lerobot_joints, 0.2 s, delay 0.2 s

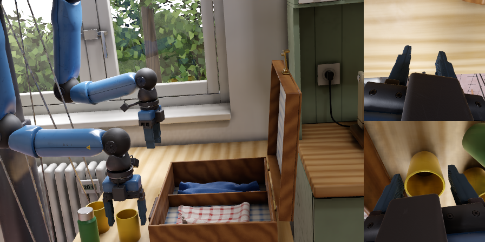R joints -6 -7 97 0 -90 83, 386 -186 58, 0 0 -100, -98 -21 0, 78. L joints -3 -19 121 0 -102 1, 317 205 139, 1 0 -100, -3 -100 0, 44. Torso joints 841. Base. Camera 943 -1198 659, -33 90 -28, 94 32 -10
{"right_j1.pos": -5.6, "right_j2.pos": -7.5, "right_j3.pos": 97.2, "right_j4.pos": 0.0, "right_j5.pos": -89.7, "right_j6.pos": 83.3, "right_grip.pos": 83, "left_j1.pos": -2.5, "left_j2.pos": -18.9, "left_j3.pos": 121.5, "left_j4.pos": 0.1, "left_j5.pos": -102.2, "left_j6.pos": 0.7, "left_grip.pos": 47, "t1.pos": 840.6, "forward.pos": 0.0, "left.pos": 0.0, "turn_left.pos": 0.0}

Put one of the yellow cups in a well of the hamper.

{"right_j1.pos": -5.6, "right_j2.pos": -7.5, "right_j3.pos": 97.4, "right_j4.pos": 0.0, "right_j5.pos": -89.8, "right_j6.pos": 83.3, "right_grip.pos": 72, "left_j1.pos": -2.5, "left_j2.pos": -18.9, "left_j3.pos": 121.5, "left_j4.pos": 0.0, "left_j5.pos": -102.2, "left_j6.pos": 0.7, "left_grip.pos": 47, "t1.pos": 840.6, "forward.pos": 0.0, "left.pos": 0.0, "turn_left.pos": 0.0}
